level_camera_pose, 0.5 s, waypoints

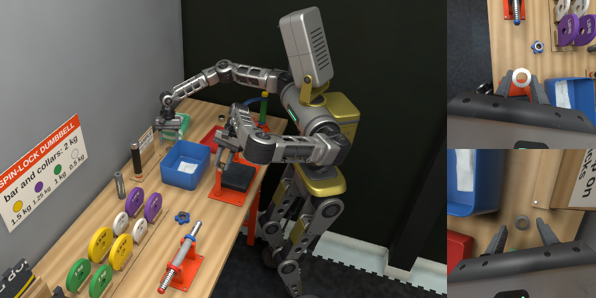R -229 1132 1488, 1 97 -26, -100 0 -5, 60. L 15 971 1145, -28 88 -38, -81 0 59, 36. Base. Camera 1183, 1 62 79, 100 -2 0
R443783622501597474400500495060 L504743536472588462419500559036 B500500500

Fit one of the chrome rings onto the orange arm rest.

L501742550479588458411500546000
